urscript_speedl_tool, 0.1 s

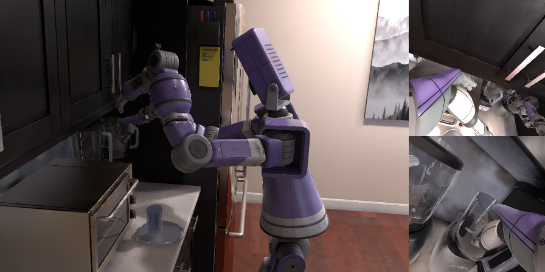R -331 534 1858, -24 97 9, -89 -26 36, 0, tips 16 45 124, 20 60 123, 3 54 125, -12 54 121. L -219 279 1477, 0 62 78, 94 -27 21, 96, tips 15 12 123, 21 -106 124, 4 -106 125, -13 -107 122. Camera 796, 1 26 97, 100 -3 0

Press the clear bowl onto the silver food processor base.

speedl(in_tool([0.027, 0.047, 0.046, 0.02, 0.02, 0.01]), a=5) # right
rq_move(255) # right
set_thumb([0.000, 0.000, 0.000]) # right
set_index([0.000, 0.000, 0.000]) # right
set_middle([0.000, 0.000, 0.000]) # right
set_ring([0.000, 0.000, 0.000]) # right
speedl(in_tool([0.000, 0.000, 0.000, 0.00, 0.00, 0.00]), a=5) # left
rq_move(0) # left
set_thumb([0.000, 0.000, 0.000]) # left
set_index([0.000, 0.000, 0.000]) # left
set_middle([0.000, 0.000, 0.000]) # left
set_ring([0.000, 0.000, 0.000]) # left
